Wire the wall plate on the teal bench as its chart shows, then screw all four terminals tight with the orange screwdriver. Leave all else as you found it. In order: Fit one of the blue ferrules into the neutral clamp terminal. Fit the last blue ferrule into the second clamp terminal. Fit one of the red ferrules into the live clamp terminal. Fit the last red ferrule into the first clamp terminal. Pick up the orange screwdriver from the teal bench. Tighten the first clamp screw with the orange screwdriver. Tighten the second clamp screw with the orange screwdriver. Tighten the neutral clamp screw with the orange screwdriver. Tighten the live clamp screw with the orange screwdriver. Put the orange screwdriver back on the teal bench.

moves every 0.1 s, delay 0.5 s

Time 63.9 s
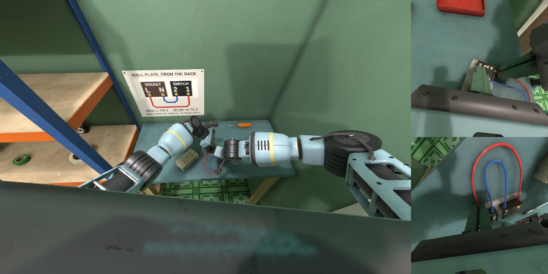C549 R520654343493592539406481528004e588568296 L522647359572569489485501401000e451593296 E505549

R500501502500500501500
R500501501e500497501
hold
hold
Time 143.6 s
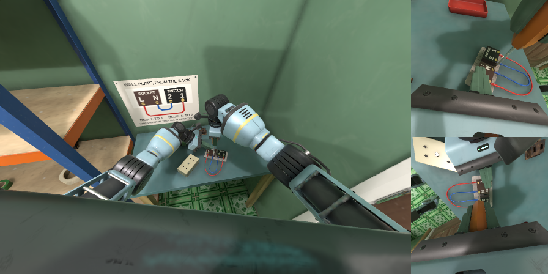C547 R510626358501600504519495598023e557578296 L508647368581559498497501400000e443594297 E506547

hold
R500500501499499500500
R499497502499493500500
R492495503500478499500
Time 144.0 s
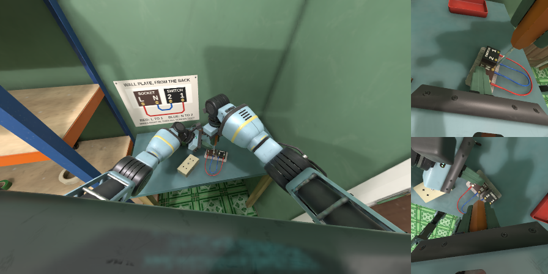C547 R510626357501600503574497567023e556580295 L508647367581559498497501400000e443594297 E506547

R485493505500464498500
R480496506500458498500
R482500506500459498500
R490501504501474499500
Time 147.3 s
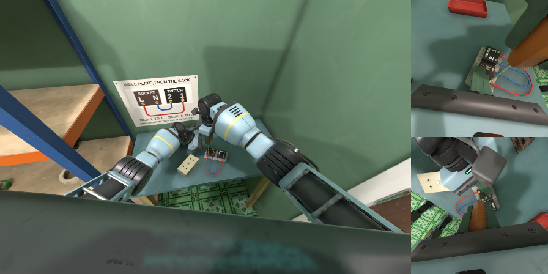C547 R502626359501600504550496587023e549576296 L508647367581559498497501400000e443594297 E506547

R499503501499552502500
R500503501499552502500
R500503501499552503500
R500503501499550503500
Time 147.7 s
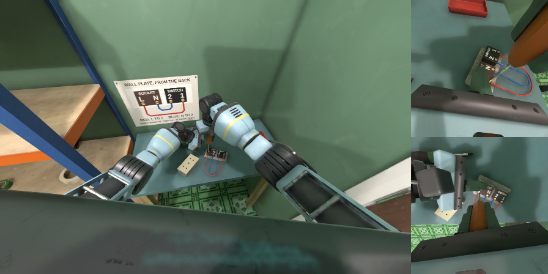C547 R502627359499600503596500528023e547577295 L508648368581559498497501400000e443594298 E506547

R500503500500541502500e499506498
R500503500500529501500e504503501
R501500501
R501497501499497499500
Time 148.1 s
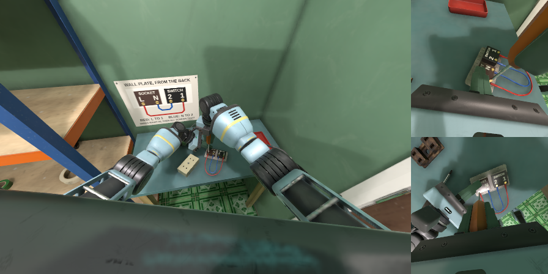C547 R502626359498600504588504453023e545580293 L508648368581559498497501400000e444594298 E506547

R500495500500475498500
R499495500500457498500
R500497501500450498500
R501499501500448498500
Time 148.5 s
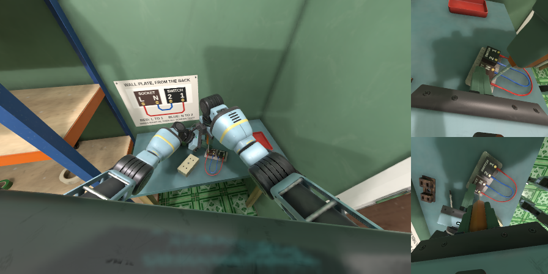C547 R502626359497600505546506411023e545582292 L508648368581559498497501400000e443594298 E506547

R500501500500448498500
R500501501500448498500
R500501501500448497500
R500500501501448498500e506493505
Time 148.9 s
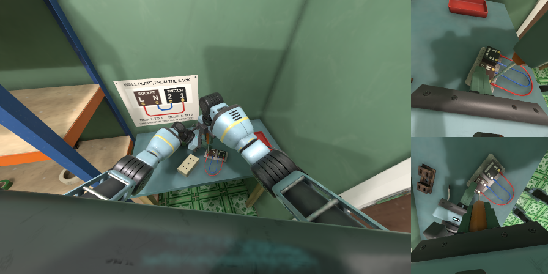C547 R502625359497600504572505431023e546580293 L508647368581559498497501400000e443594297 E506547

R500501501501448498500
R500501501500447498500
R499500501500448498500
R500501501500448497500
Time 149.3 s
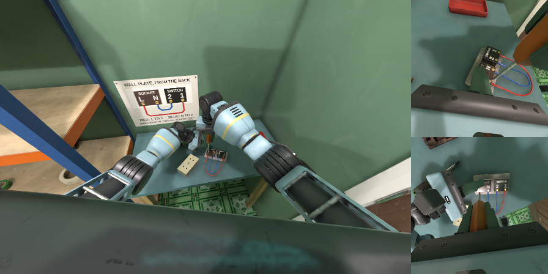C547 R502624359498600503600502501023e547577295 L508647368581559498497501400000e443594297 E506547

R500501501501447497500
R499500501501448498500
R499501501500448498500
R499501501500451498500
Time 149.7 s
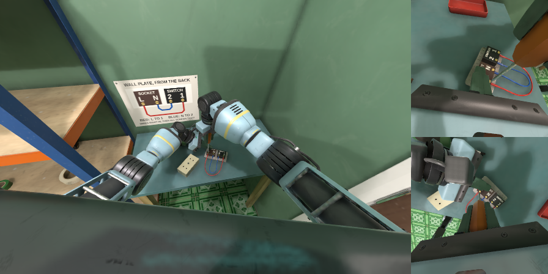C547 R502624359500600503569498572023e549574297 L508647368581559498497501400000e443594297 E506547

R500500501500469499500
R500500501
R500501501500498500500
hold
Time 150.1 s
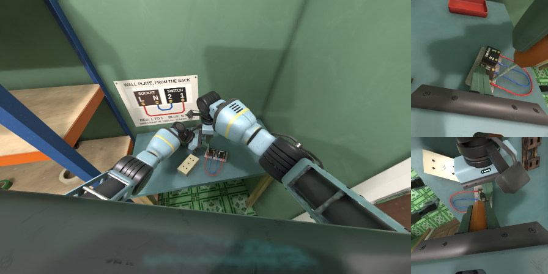C547 R502624359501600505498495600023e551573298 L508647368581559498497501400000e443594297 E506547

hold
hold
hold
R502503500
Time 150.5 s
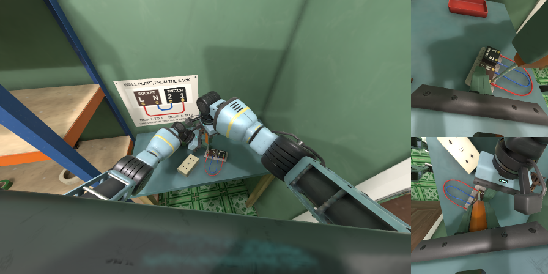C547 R502624359501600505453496588023e552571298 L508647368581559498497501400000e443594297 E506547

R504506500e506501501
R503505501
R501502502500499500500
hold
R499501502
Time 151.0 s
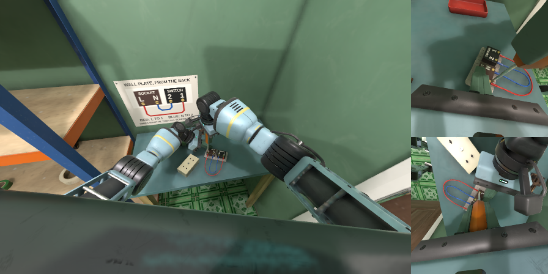C547 R501625359501600505452496588023e552572298 L508647368581559498497501400000e443594297 E506547

R499501502
R499501502
R499501503
hold
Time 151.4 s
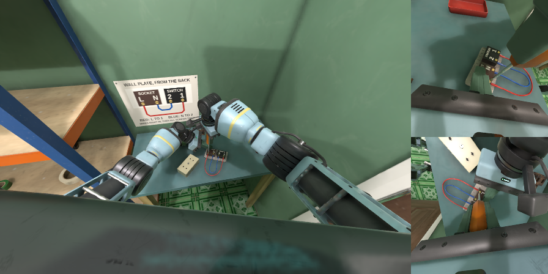C547 R502626359501600506452496587023e553572298 L508647368581559498497501400000e443594297 E506547

R500502501
R501503499
hold
hold
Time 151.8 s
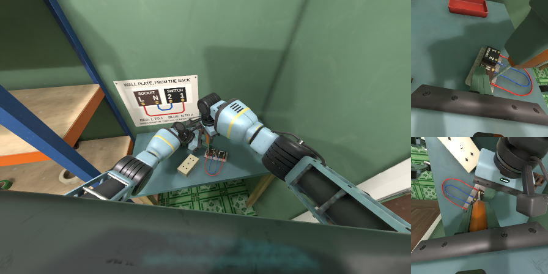C547 R502626359501600505451496587023e552571298 L508647368581559498497501400000e443594297 E506547

hold
R500501500
R500500501
hold
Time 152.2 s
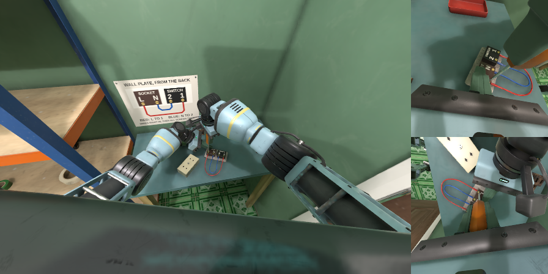C547 R502626360501600506452495587023e552571298 L508647368581559498497501400000e443594297 E506547

R500501502
R500501501
R500501500
R501501499
hold
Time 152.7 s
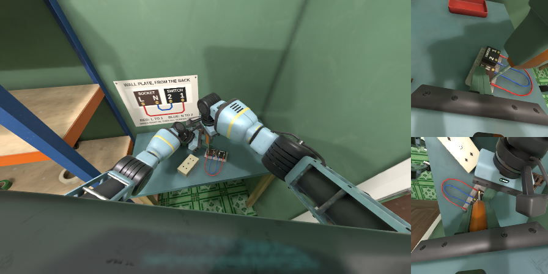C547 R502626359501600506452496587023e552571298 L508647367581559498497501400000e443594297 E506547

R501502500
R501501499
R501501499
R501501499
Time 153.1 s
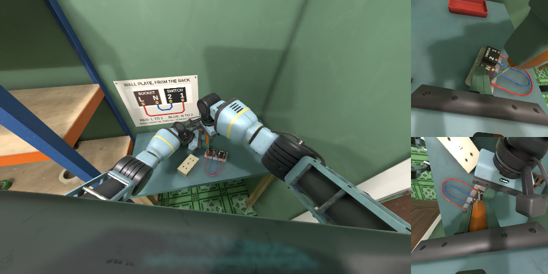C547 R502626359501600506452495587023e552571298 L508647368581559498497501400000e443594297 E506547

R501502500
R500502501
R500502501
R500502501
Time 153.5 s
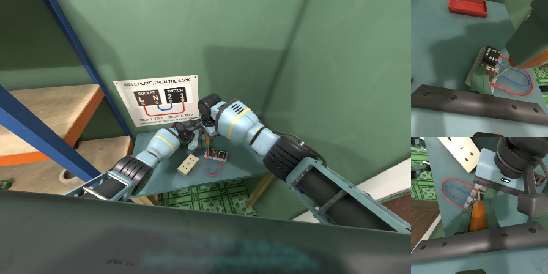C547 R502626359501600506452495587023e553572298 L508647368581559498497501400000e443594297 E506547

hold
hold
R500502501500516500500
R500503501499532501500
